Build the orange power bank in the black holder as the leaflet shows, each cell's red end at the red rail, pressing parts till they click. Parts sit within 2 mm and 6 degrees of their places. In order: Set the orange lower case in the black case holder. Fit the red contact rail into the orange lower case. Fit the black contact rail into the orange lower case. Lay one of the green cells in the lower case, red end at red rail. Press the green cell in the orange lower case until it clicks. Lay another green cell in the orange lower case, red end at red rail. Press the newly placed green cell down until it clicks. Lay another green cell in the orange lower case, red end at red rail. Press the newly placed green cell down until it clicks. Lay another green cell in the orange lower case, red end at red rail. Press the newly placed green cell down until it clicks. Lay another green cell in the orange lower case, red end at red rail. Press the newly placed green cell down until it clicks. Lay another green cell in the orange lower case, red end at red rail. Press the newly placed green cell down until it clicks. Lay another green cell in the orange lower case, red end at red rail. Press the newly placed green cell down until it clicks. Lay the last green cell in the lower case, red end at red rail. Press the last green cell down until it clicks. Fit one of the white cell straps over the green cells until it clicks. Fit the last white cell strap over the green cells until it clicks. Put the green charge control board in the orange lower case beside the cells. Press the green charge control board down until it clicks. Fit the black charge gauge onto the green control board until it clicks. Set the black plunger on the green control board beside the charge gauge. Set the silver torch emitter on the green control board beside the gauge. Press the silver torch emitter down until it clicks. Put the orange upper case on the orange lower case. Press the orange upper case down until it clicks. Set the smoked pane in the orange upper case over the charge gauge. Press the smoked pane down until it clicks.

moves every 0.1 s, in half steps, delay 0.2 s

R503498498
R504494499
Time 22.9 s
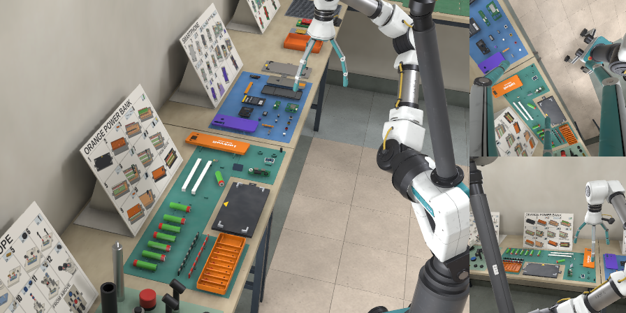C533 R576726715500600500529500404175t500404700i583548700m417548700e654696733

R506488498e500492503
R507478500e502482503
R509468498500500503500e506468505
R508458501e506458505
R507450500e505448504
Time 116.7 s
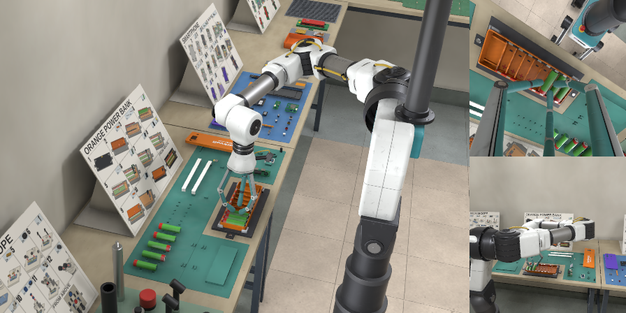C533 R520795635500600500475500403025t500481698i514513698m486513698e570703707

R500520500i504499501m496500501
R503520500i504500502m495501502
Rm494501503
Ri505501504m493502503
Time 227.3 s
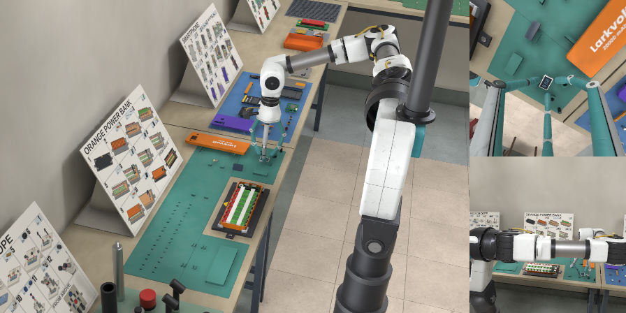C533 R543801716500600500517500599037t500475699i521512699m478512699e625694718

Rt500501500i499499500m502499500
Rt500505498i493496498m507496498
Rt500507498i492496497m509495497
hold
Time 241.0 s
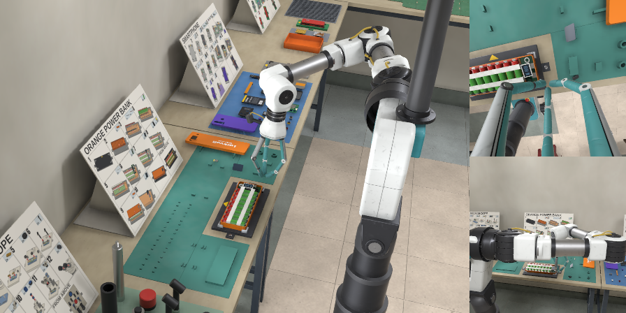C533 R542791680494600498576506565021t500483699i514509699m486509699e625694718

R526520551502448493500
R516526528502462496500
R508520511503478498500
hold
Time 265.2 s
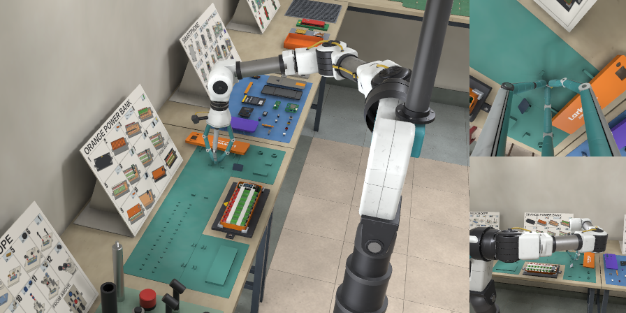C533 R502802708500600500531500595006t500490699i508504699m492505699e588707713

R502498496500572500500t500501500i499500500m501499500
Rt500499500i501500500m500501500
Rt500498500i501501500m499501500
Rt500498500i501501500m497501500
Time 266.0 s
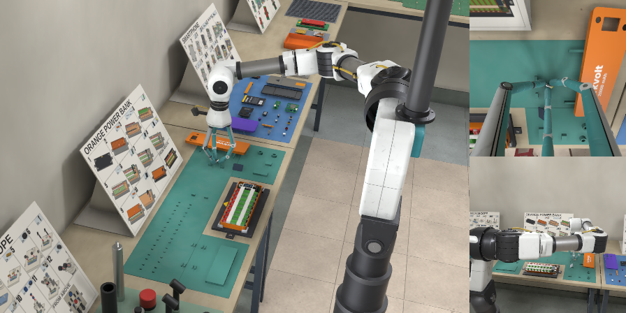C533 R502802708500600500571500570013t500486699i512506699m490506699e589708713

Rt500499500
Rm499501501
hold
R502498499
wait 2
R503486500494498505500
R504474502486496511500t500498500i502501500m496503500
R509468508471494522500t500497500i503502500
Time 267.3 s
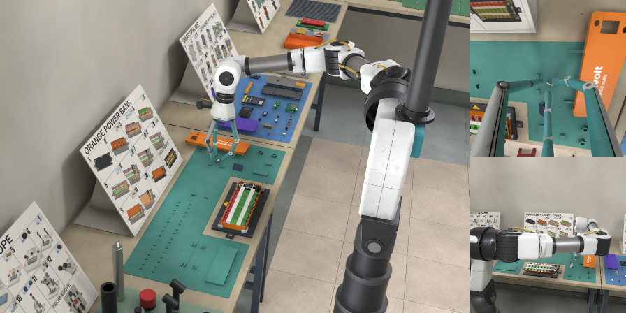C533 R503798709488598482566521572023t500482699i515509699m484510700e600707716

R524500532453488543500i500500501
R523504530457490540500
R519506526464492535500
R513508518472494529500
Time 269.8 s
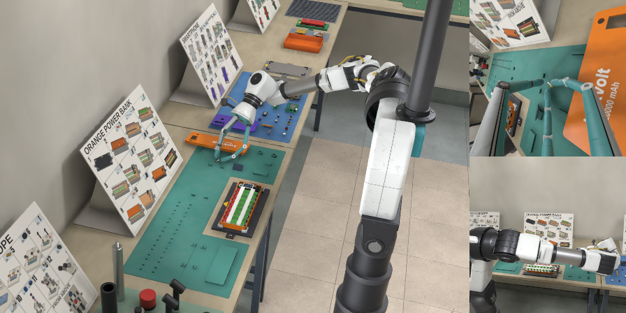C533 R504801710453566442542575552017t500484699i512507699m487508699e612718714

R497504492t500504500i496498500m503498500
R501504494
Rt500504500i496498500m503498500
Rt500504500i496498500m503499500
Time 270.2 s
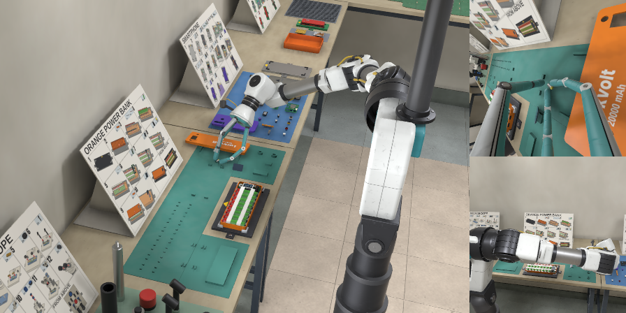C533 R503802709453566442542575552011t500487699i509505699m489505699e612718714

Rt500504501m504499501
Rt500504500i500502500m499502500
Rt500505500i501502500
Rt500505500m499503500
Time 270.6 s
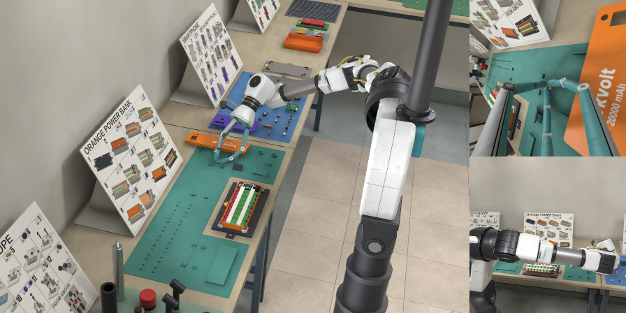C533 R503802709453566442542575552005t500492700i508503700m491503699e612718714

R500498497t500501499i496499499m504499499
hold
R500494497
R499486496503498498500m504500500
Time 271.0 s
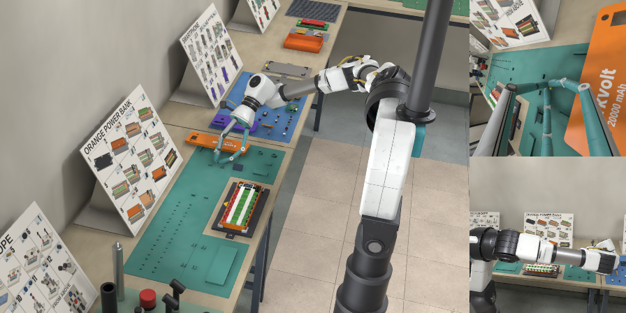C533 R503802709453566442542575552003t500494699i508503699m491503699e612718714

R497478492519492486500
R493472488537484472500
R490472483557478462500
R487476480569474455500
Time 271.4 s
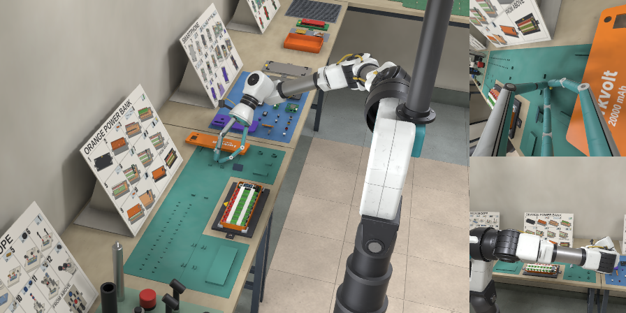C533 R503800708461575446544567560003t500494699i508503699m491504700e610715715

R487482480579470452500
R487486480587468452500
R489492478593468454500
R492496476597468459500
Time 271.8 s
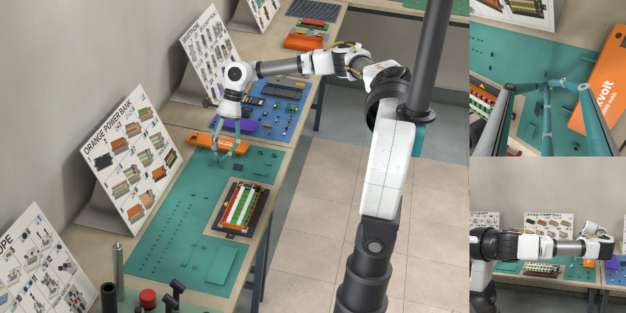C533 R503800707490598481543522587003t500494699i508503699m491504700e597707715

R494502475596468465500
R496508475593468470500
R499512478583472477500
R503514480572476483500
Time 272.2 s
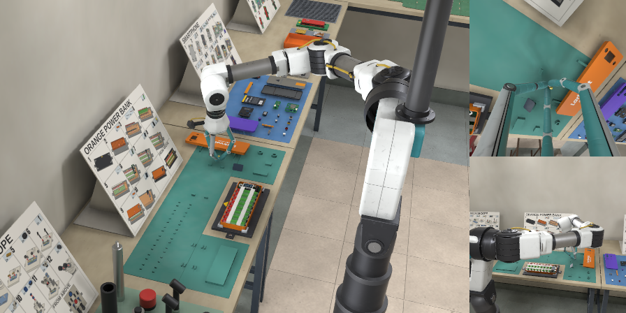C533 R503800707510593536525462589003t500494699i508503699m491504700e576706709

R505514486547484489500
R504512492
R503510498509498498500
hold
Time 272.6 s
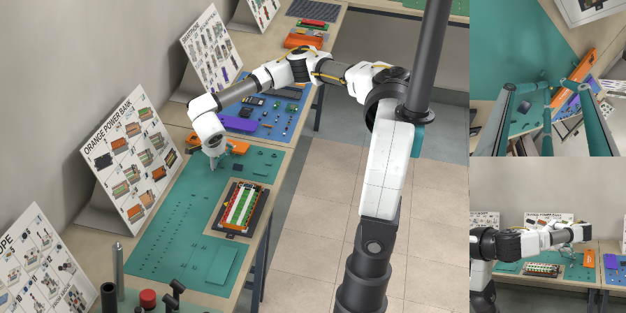C533 R502801707510575565512434574003t500494699i508503699m491504700e565709703

R503504498
hold
hold
hold
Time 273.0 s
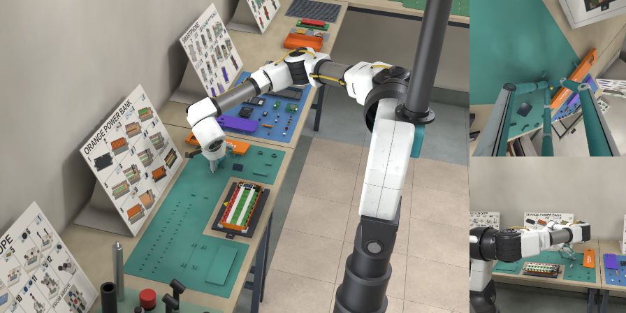C533 R503802707510574566511433573003t500495698i508503699m491504700e564709702

R500496497
R502494496t500499500i498500499m502500499
R502490496t500493501i503503500m497503500
R502486496t500490501i506505500m495504500
R500476497t500491501i506505500m495504500
R500470497498504504500t500493501i504502500
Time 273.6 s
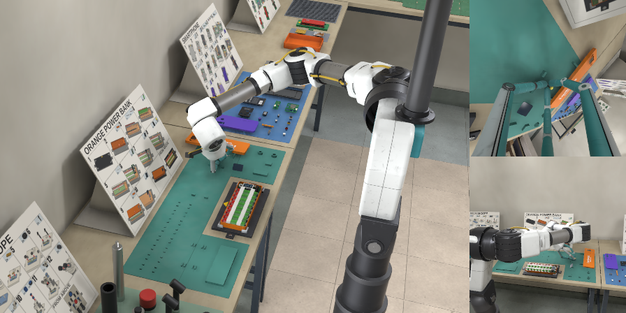C533 R503801707510574566511433573011t500489699i511506699m489506699e564709702

R501470502487524522500
R503478508474550542500t500499500
R504484512465570554500t500501500
R504488515461580555500
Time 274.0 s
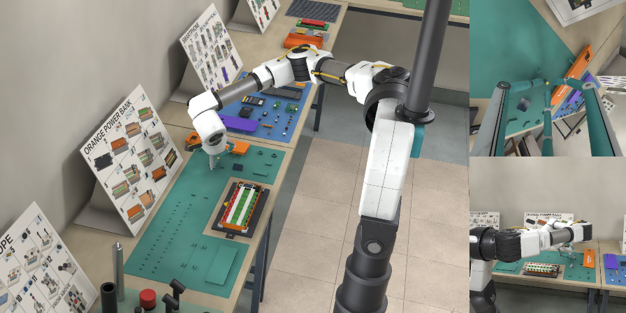C533 R503797707509580560528440575021t500482700i515508699m486508699e568707705

R504488515460584550500
R502488516459586546500
R504488515459588539500
R504490515457590533500
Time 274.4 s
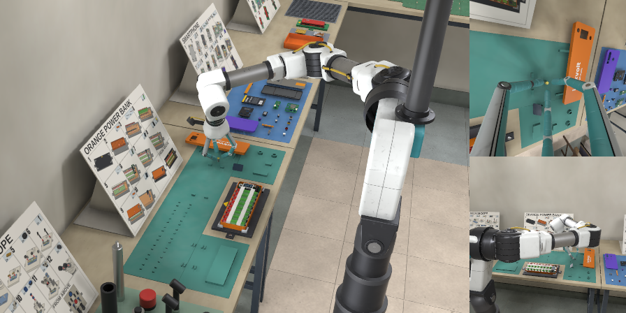C533 R503797708506594535576473559020t500483700i515508699m486508699e581707711

R504490515455592524500
R504492515456588518500e538500511
R502492509468560511500e525500506
R500494503485530506500
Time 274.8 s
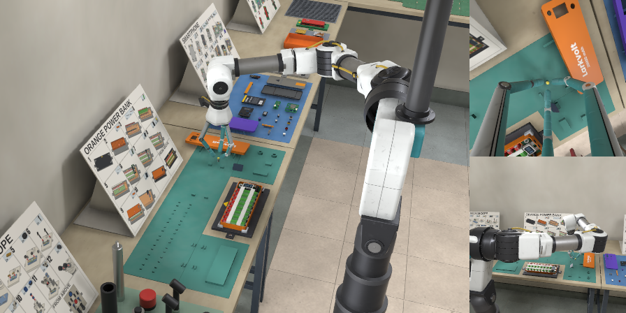C533 R503796709502600507599497513020t500483700i515508699m486508699e589708714

hold
hold
hold
hold
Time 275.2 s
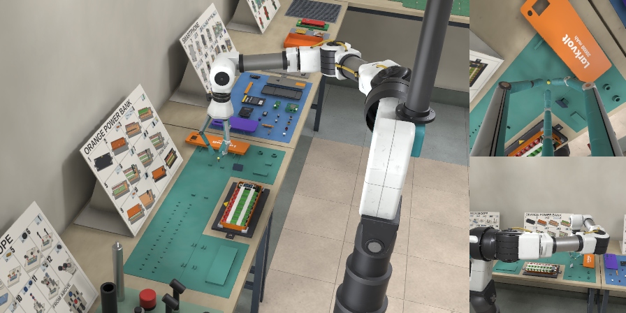C533 R503796710500600500600500499020t500483700i515508699m486508699e591707714

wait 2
R503508498
R506516498
R506522498
R503518498
R500512497
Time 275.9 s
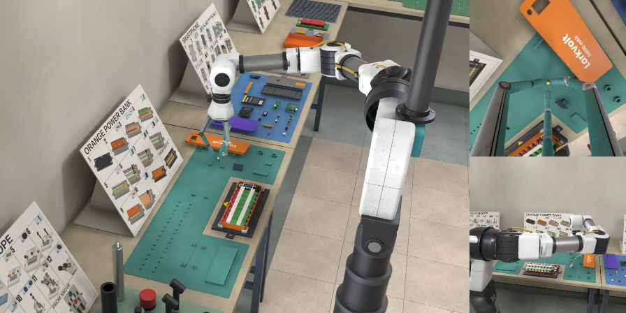C533 R503798710500600500600500500020t500483700i515508699m486508699e591708714

R500510497t500504500i498499500m502499500
Rt500506500i496498500m504497500
Rt500506500
Rt500506500i496498500m504498500
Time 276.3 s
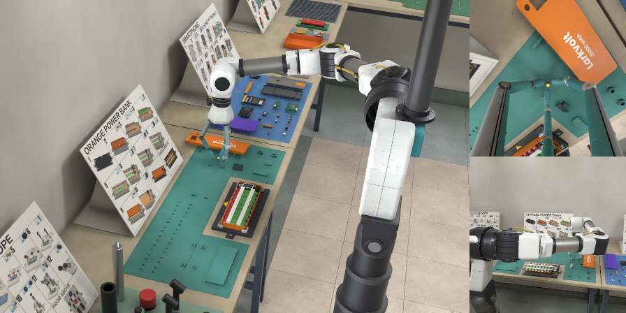C533 R503801710500600500600500500017t500486700i514507699m487508699e591709714

Rt500506500i496498500m504498500
Rt500506500i496498500m504498500
Rt500502500i499500500m501500500
Rt500505497i494497497m506497497
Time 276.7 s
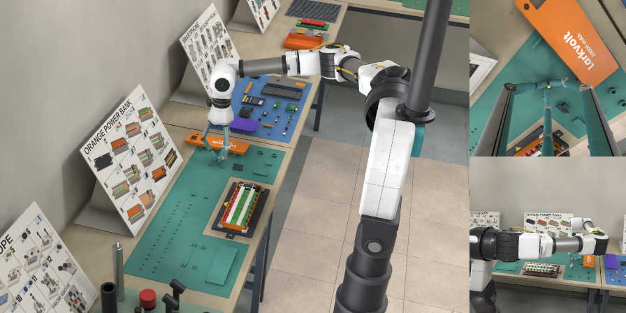C533 R503801710500600500600500500006t500493700i509505700m491505700e591709714

Rt500506497i493496497m508495497
Rt500505498
hold
Rm507497497
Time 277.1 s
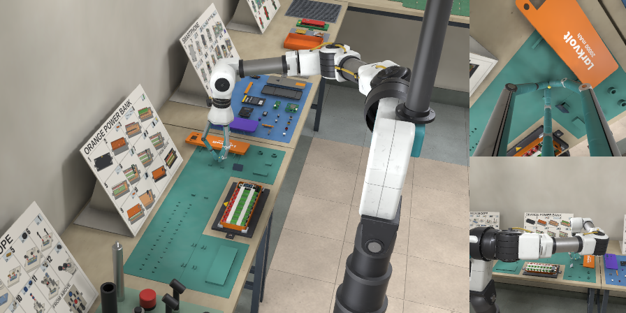C533 R503801710500600500600500500003t500495699i509505699m492505699e591709714

hold
hold
Rt500502499i496498499m504498499
Rt500499500i499500500m500500501
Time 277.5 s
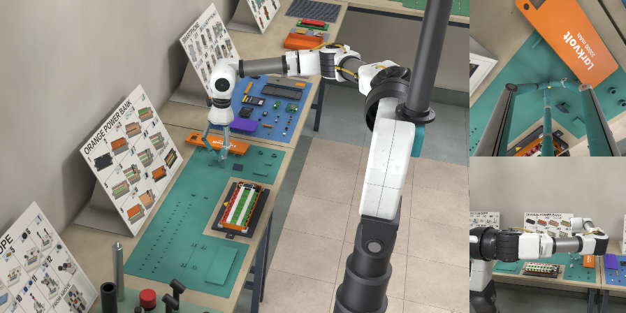C533 R503801710500600500600500500003t500495699i509505699m492505699e591709714

Ri501501500m499500500
Rt500499500i502501500m499500500
Rt500498500m498501500
Rt500497500i502501500m498501500
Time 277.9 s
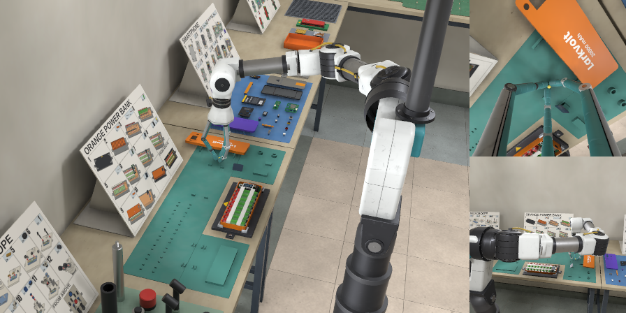C533 R503801710500600500600500500006t500494699i510506699m490505700e591709714

Rt500495500
Ri499500500m500500499
hold
Rt500499500
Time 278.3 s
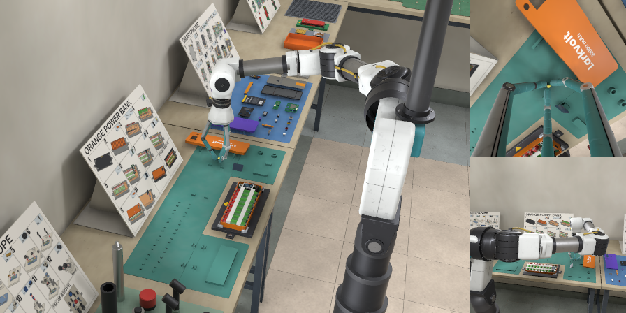C533 R503801710500600500600500500012t500489699i512507699m489506700e591709714

Rt500496500i503502500m497502500
hold
hold
hold
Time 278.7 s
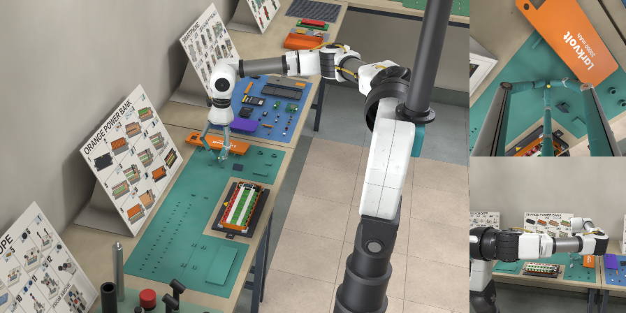C533 R503801710500600500600500500017t500485699i513508699m487507699e591709714

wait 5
R503496498502500499500
hold
R503496498
R503498498t500503500i498499500m502499500
Rt500505500i496497500m504498500
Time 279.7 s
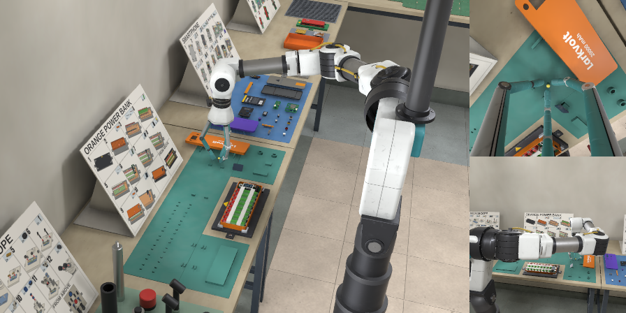C533 R504801710500600500600500500019t500484699i514508699m486508699e591709714

Rt500505500
Rt500505500i496497500m504498500
Rt500505500i496498500m504498500
Rt500505500i496498500m504498500
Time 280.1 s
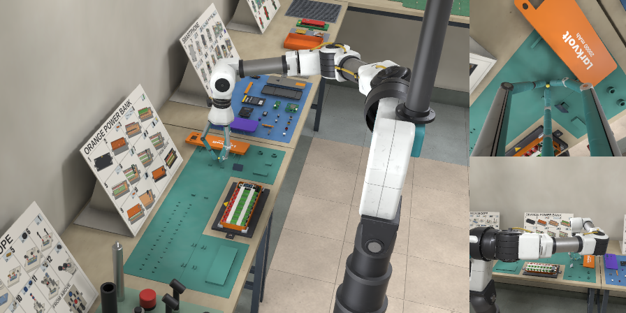C533 R504801710500600500600500500009t500490699i510505699m490506699e591709714

Rt500501499i498499499m501499499
Rt500505498i493496497m506496497
Ri492496497m507496497
Ri493496497
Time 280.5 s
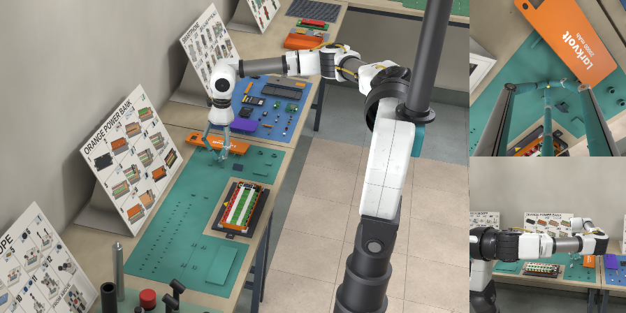C533 R504801710500600500600500500005t500492699i508505700m491505699e591709714

hold
hold
R502476496500502500500
R504456489499506498500
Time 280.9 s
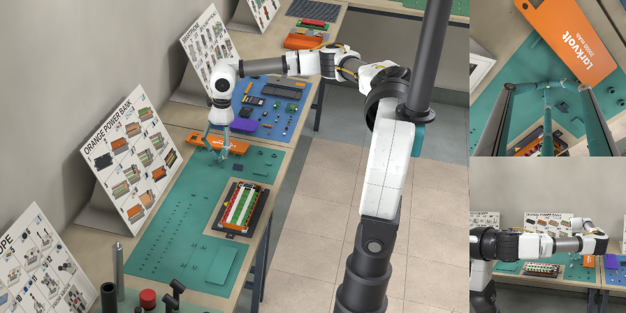C533 R504801710500600500600500500004t500493699i508504699m492505699e591709714

R513442468499510496500
R526446438498514491500
R536462408499516488500
R542480390499518488500
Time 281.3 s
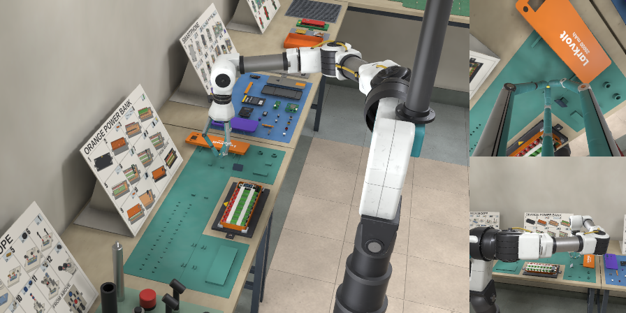C533 R505794707502600500600498496004t500493699i508504699m492505699e592707714

R548494381498520487500
R548498381498520487500
R546500388498518487500
R540500400499516488500
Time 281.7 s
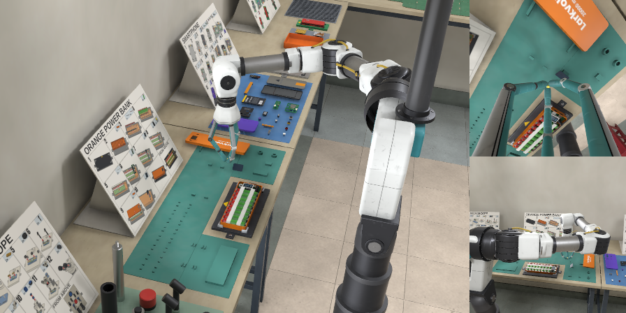C533 R513791689508600499598492485004t500493699i508504699m492505699e591708714

R532506423498514491500
R523512445498510494500
R514510469499506496500
R508504484
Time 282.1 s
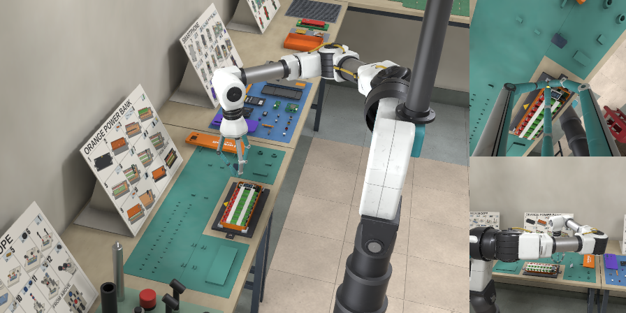C533 R520792672514599497596486475004t500493699i508504699m492505699e589710713

hold
hold
hold
hold
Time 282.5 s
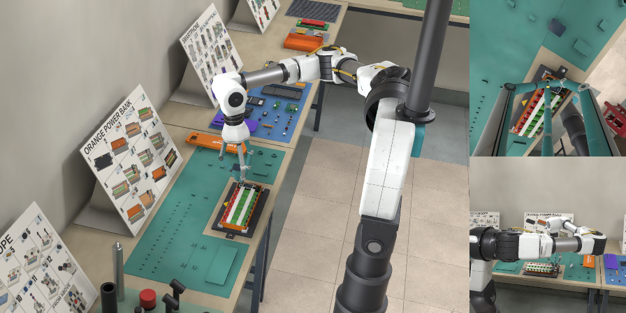C533 R521793670516599496595484474004t500493699i508504699m492505699e588711713

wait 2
R502504499498500501500
R502508499
R502512499
R500510497
R500508497
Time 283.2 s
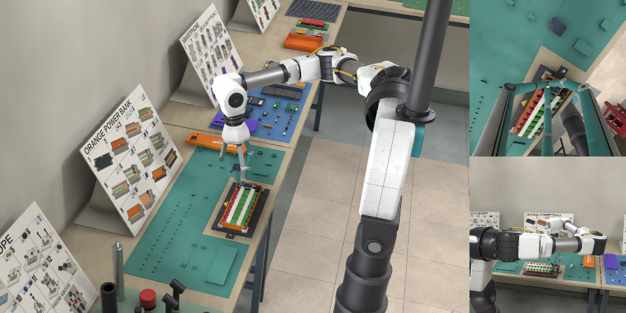C533 R521795670515599495595484474004t500493699i508504699m492505699e589711713

R500506497501500502500
R500504497
hold
hold
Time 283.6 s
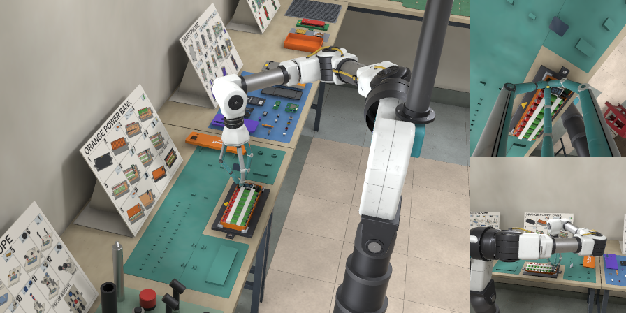C533 R521796670515599496595485474004t500493699i508504699m492505699e589712712

Ri492497497
Rt500503499i494498498m506497498
Rt500501499i497499499m503499499
Rt500499500i501500500m499500500
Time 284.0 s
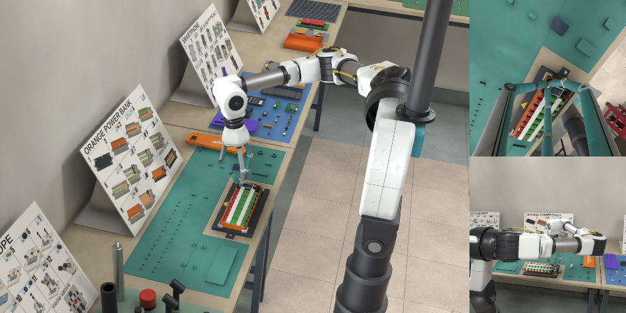C533 R521796670515599496595485474004t500494699i508505699m492505699e589712712

Ri501500500m499500500
Rt500498501i502500500m498501500
Rt500497501i502501500m498501500
Rt500497500
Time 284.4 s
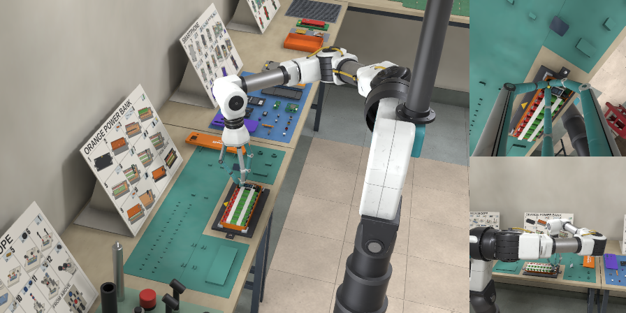C533 R521796670515599496595485474007t500493699i510505700m490506699e589712712

Rt500496500
R503496498t500498500
R508488497504500512500i500499500m499501500
R515478496509500528500t500501500
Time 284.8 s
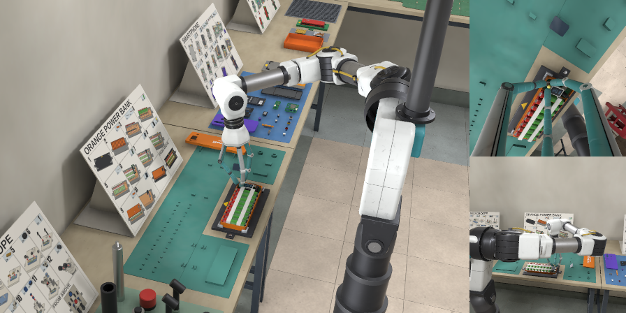C533 R521796670515599496595485474011t500489699i511506700m489506699e589712712

R516476495509500531500t500499500
Rm501499500
Ri500501500
hold
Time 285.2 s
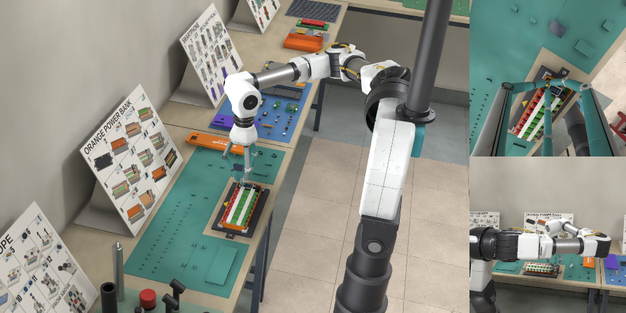C533 R522793670500600500596500473012t500488699i511505700m489507699e597708715

hold
Rt500501500i498499500m501499500
Rt500504500i495497500m504498500
hold
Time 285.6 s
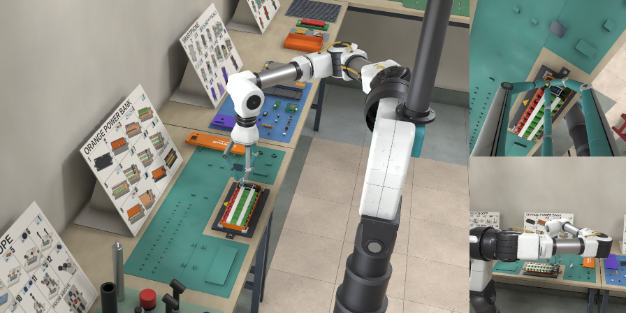C533 R522793670500600500596500474011t500488699i511506700m490506699e597708715

Rt500504500i495497500m504498500
Rt500504500i495497500m504498500
Rt500504500m504498500
Rt500502499i496498498m503498499
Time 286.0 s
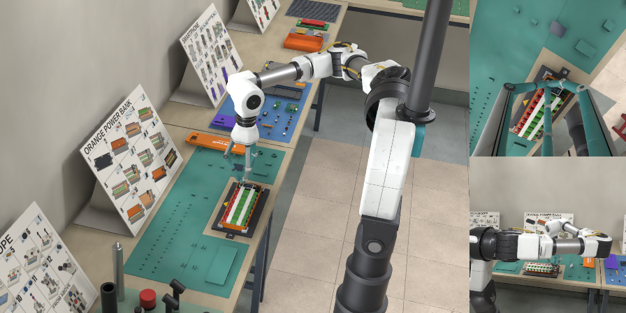C533 R522793670500600500596500473000t500493700i505503700m494504700e597708715

R500500497t500505498i492496496m506496497
R502504496
R502506496m506497498
R503506498m506497498
R502504499t500508497i489494495m510495496
Ri489494496
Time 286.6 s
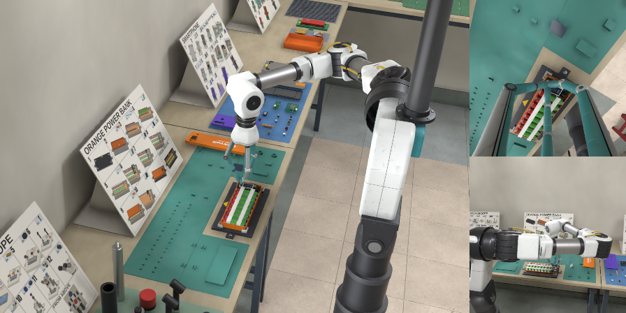C533 R522794670500600500596500474000t500494699i504503700m495503699e597709715

Rt500507498
hold
hold
R502504499
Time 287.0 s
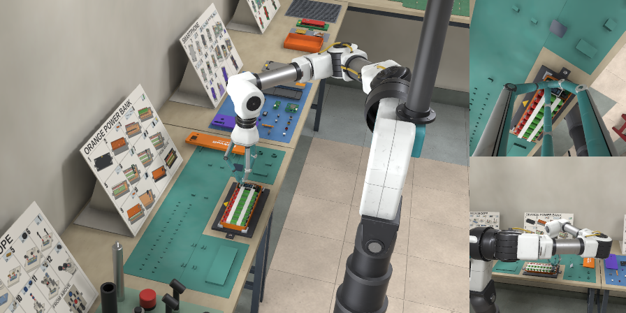C533 R522794670500600500596500474000t500495699i504502700m495503699e597709715

R503508498
R503514498
R503518498
Ri490493496m508495497
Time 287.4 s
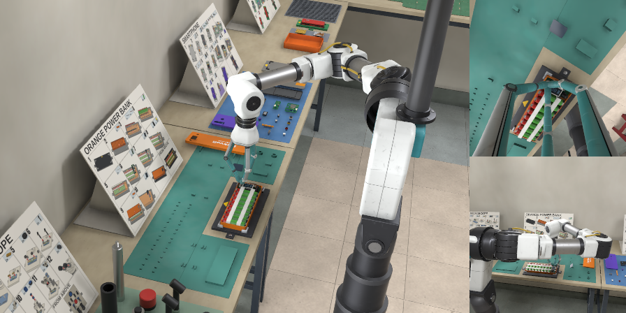C533 R522795670499600500596500474000t500495699i504503700m495503699e597709715

Ri490494496m509495497
R502508499
R502502499
R502496499
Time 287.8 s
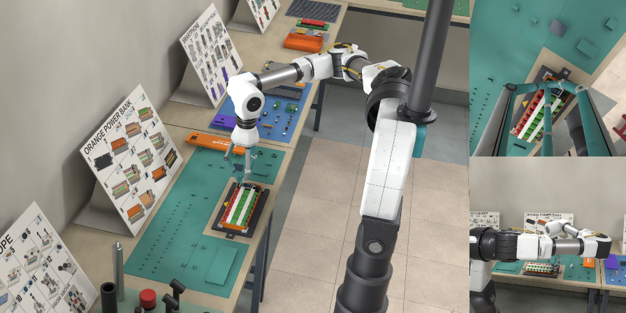C533 R522795670499600500596501473000t500496699i503502699m495503699e597709715

R502492496
R502496496
R502500496
hold
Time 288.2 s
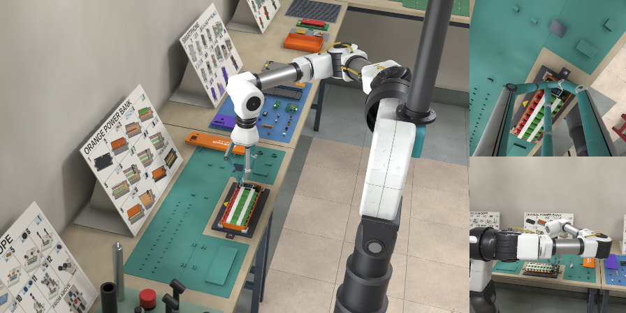C533 R522794670500600500596500474000t500495699i504503700m495503699e597709715

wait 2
R503496498
R503490498e505490504
R503492498e505490504
R500498497i489493495m510494496
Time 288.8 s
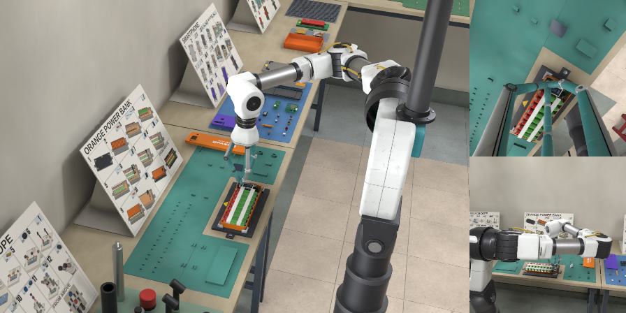C533 R522794670500600500596500474000t500495699i504503700m495503699e597709715

R500508497t500509496i487492494m512493495
R500512497t500510496i486492493m513492494
R503514498i485491493
R503516498t500507498i490494496m509495497
